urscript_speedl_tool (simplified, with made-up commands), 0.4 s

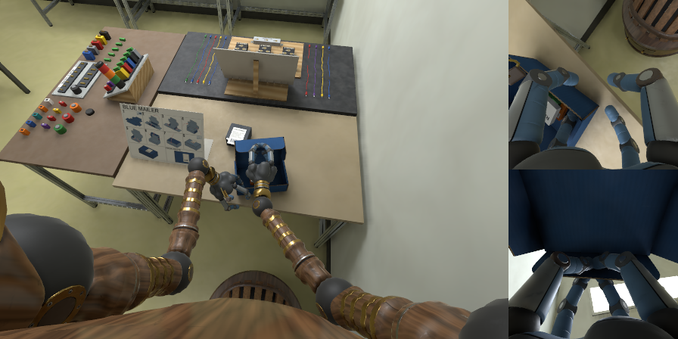R 28 874 618, -1 -2 100, -71 -71 -2, 1, tips 0 -10 174, 10 -2 174, -1 11 174, -11 1 175. L -74 1051 453, 52 85 -9, -23 4 -97, 74, tips 0 47 179, 47 0 179, 0 -47 179, -47 0 179. Base. Camera 1111, 0 87 50, 100 0 0

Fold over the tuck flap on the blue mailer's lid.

right: speedl(in_tool([0.009, -0.006, 0.006, -0.11, -0.10, 0.00]), a=5)
right: rq_move(255)
right: set_thumb([0.000, 0.002, -0.003])
right: set_index([0.000, 0.000, 0.000])
right: set_middle([0.000, 0.000, 0.000])
right: set_ring([-0.002, -0.001, 0.002])
left: speedl(in_tool([-0.001, -0.001, 0.000, 0.00, 0.00, 0.00]), a=5)
left: rq_move(160)
left: set_thumb([0.000, 0.000, 0.000])
left: set_index([0.000, 0.000, 0.000])
left: set_middle([0.000, 0.000, 0.000])
left: set_ring([0.000, 0.000, 0.000])
set_base([0.000, 0.000, 0.000])
